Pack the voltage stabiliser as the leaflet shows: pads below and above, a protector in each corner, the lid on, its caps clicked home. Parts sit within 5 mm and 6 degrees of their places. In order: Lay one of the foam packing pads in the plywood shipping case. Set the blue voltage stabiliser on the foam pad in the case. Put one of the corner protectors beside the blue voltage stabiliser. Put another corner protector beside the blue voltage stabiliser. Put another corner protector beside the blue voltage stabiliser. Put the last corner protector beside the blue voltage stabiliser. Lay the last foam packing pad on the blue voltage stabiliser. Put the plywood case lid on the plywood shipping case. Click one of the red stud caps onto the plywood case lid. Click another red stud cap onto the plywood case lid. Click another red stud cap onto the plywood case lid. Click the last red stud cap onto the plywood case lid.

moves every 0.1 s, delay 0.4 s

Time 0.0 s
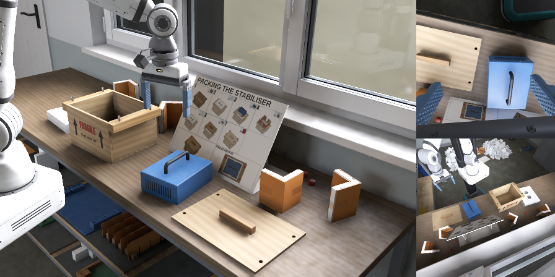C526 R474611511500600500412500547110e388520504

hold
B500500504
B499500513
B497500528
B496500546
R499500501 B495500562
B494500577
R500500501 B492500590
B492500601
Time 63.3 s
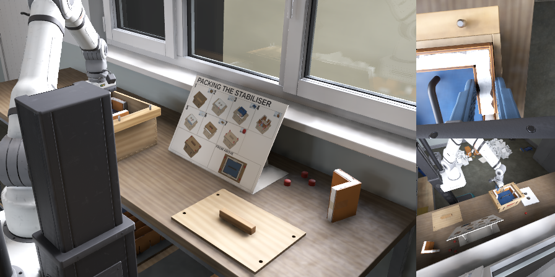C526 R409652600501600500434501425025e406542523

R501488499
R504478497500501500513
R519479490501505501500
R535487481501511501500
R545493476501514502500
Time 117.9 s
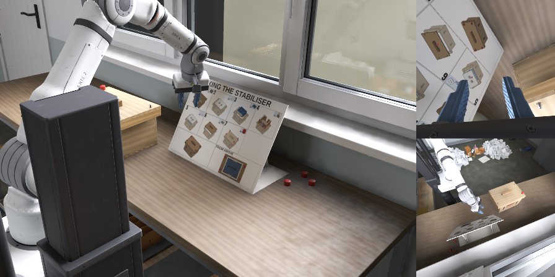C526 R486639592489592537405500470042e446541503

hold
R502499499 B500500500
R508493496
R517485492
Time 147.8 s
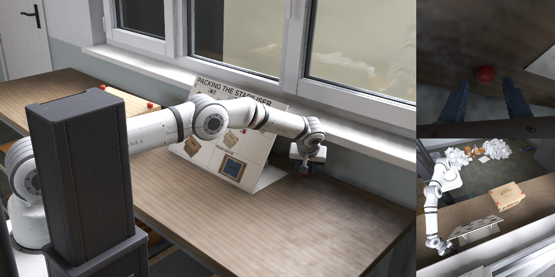C526 R585689568513585550403500524042e500610496

R500499499500500500460
R500500499500500500460
R500500500500500500465
hold
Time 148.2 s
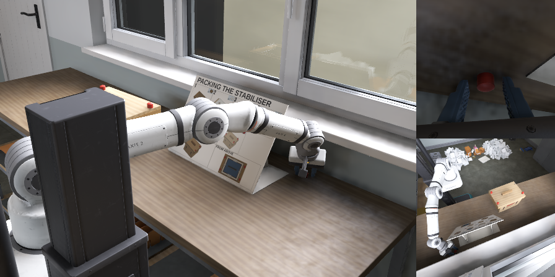C526 R585690568513585551403501524042e500611496

hold
hold
hold
R499489499
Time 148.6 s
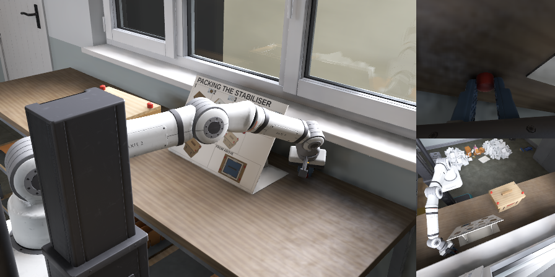C526 R585690568513585551403501524020e500611496

R499477498
R496463491
R491457484
R488451480
R487451478
R487451478
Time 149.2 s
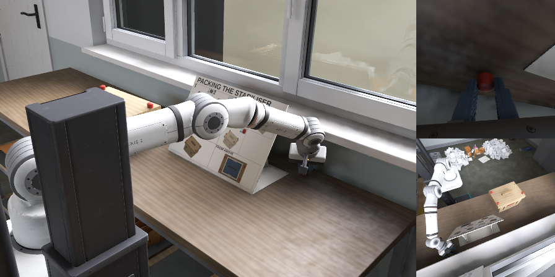C526 R584683567513585551403501524020e499601495

R487451478
R486451478
R483453480
R476455486
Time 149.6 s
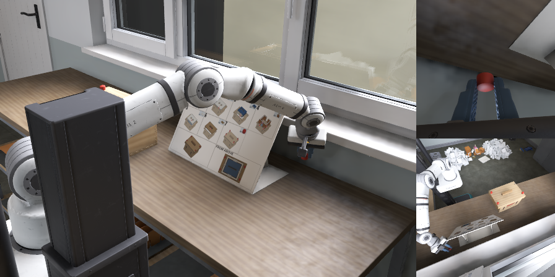C526 R579663559513585551403501524020e494577489

R467460493
R458470503
R453481512
R451491519
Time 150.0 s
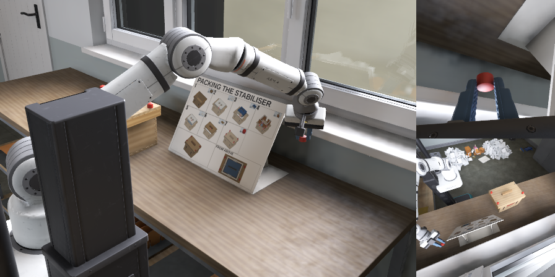C526 R573643550513585551403501524020e485559482

R450497523
R450501525
R451502525
R452502524
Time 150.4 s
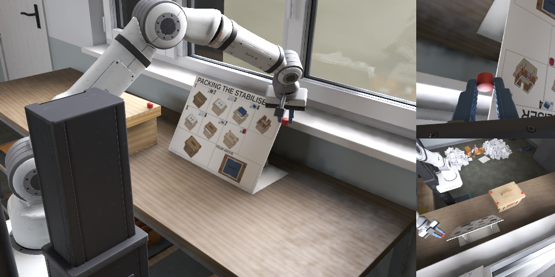C526 R555632551513585551403501524020e471544481

R451501524
R451501525
R451502525
R451502524
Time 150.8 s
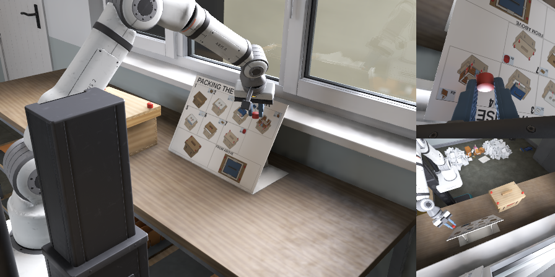C526 R533632562513585551403501524020e459537484

R451502524
R451501525
R451502525
R451501525
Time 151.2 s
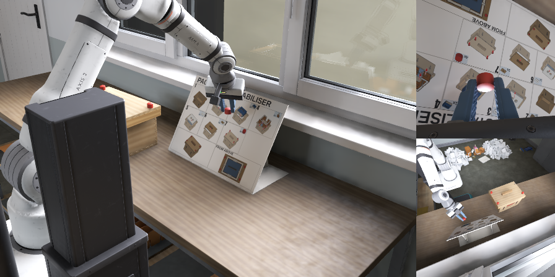C526 R512633572513585551403501524020e449533487

R451501524
R451502524
R451502524
R451502525
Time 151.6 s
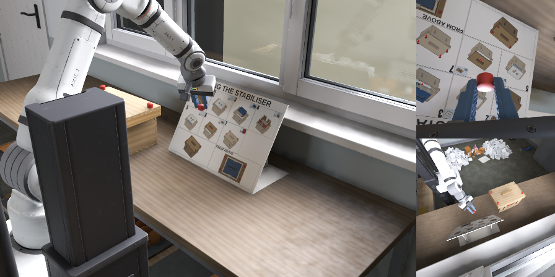C526 R491634582513585551403501524020e439531490

R451501525
R451502525
R451502524
R451501524
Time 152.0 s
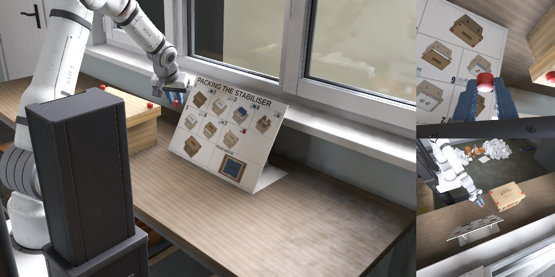C526 R470635592513585551403501524020e431531494

R451501525
R451502525
R451502525
R451502524
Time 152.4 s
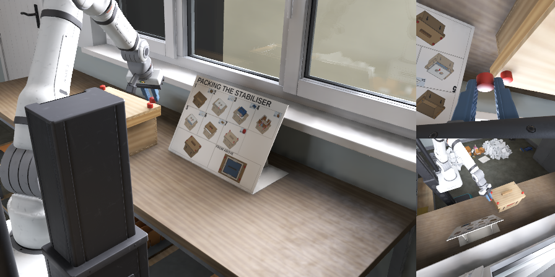C526 R449635602513585551403501524020e423533499

R452501524
R451502524
R451502524
R451502524
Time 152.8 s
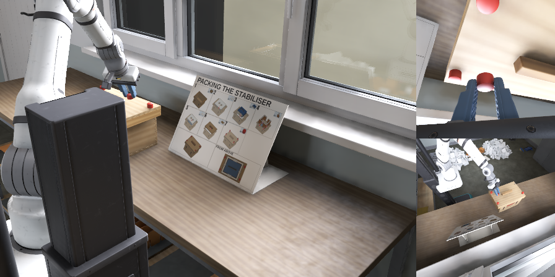C526 R428636612513585551403501524020e414536506

R452501525
R451501525
R451502524
R454502523
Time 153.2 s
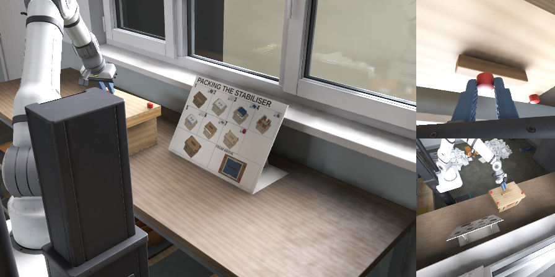C526 R407637622513585551403501524020e405542513

R458501521
R467501517
R476501512
R488500506
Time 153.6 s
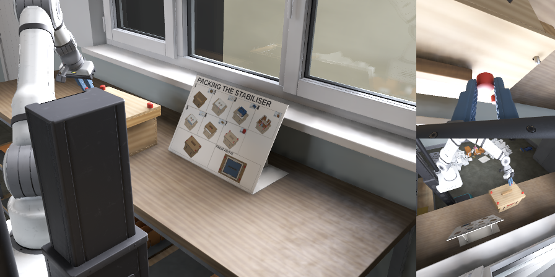C526 R386638633513585551403501524020e395551521

hold
hold
hold
R500507500
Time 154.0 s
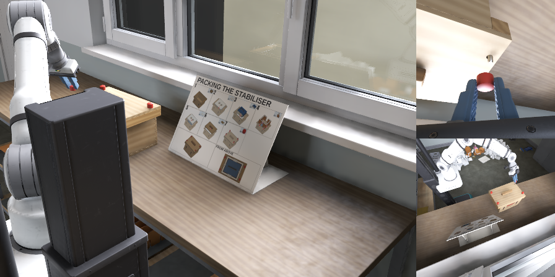C526 R373638639513585551403500524020e390558525

R500513500
R500514500
R500510500
R501508500
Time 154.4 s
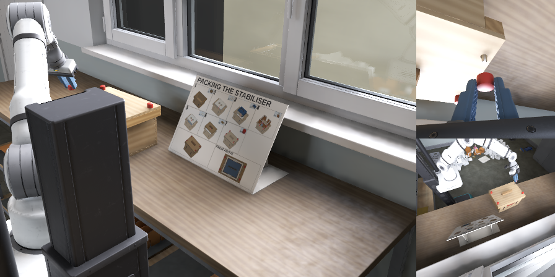C526 R373638639513585551403500524020e390558525

R501508500
R500509500
R500509500
R501510501
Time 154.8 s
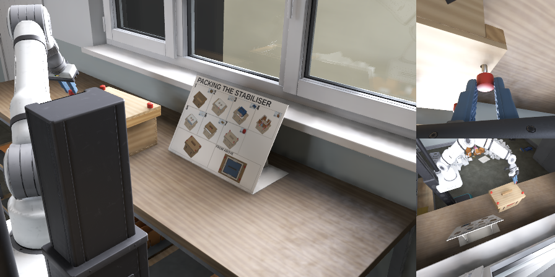C526 R373643639513585551403500524020e389560527

R501507502
R501507502
hold
R501507502
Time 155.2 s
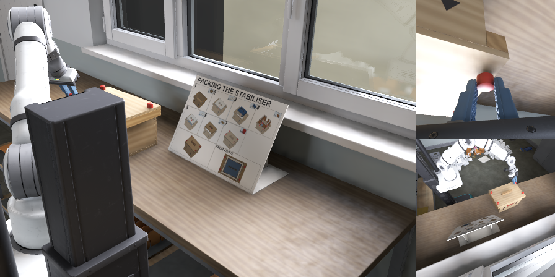C526 R373647639513585551403500524020e389561527

hold
R501506502
R501502501
R501499500
R501498500
hold
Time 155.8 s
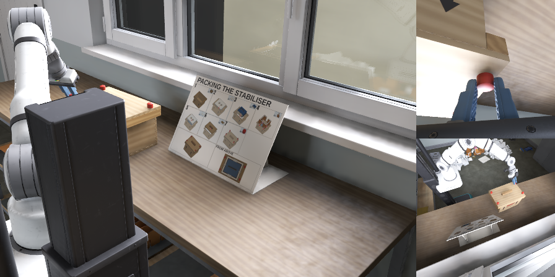C526 R373647639513585552403500524020e389561527

hold
R501498500500500500518
hold
hold
hold
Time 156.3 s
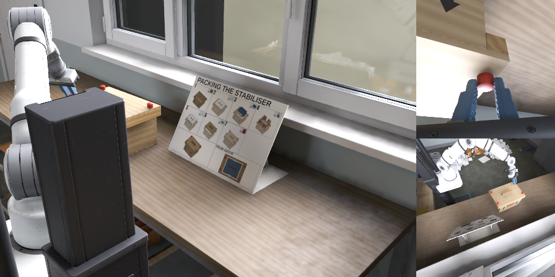C526 R373647639513585551403500524020e389561527

hold
hold
hold
hold
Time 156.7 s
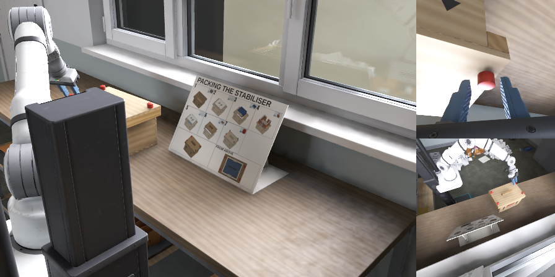C526 R373647639513585551403500524038e389561527

R500489500
R500476499500500500522
R501463495
R502455491
R503453487
R504455485
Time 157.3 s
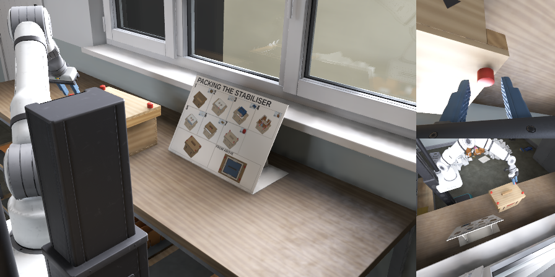C526 R373642639513585551403500524038e389559526

R503465487
R502476491
R501489496
hold
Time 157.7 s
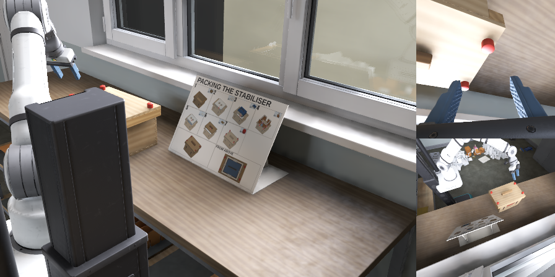C526 R374623634513585551403500524060e392549518

hold
hold
hold
hold
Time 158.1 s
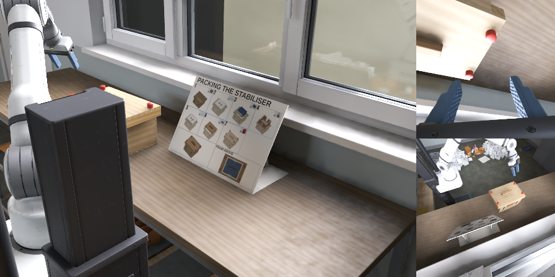C526 R375616632513585551403500524060e392546515

hold
hold
hold
hold
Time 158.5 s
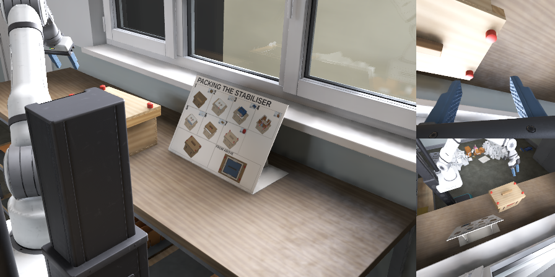C526 R375617632513585551403500524060e392546515

hold
hold
hold
hold
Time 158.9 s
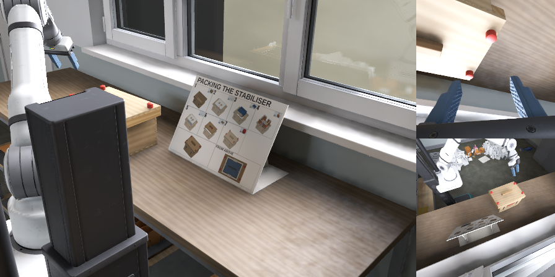C526 R375617632513585551403500524060e392546515

done
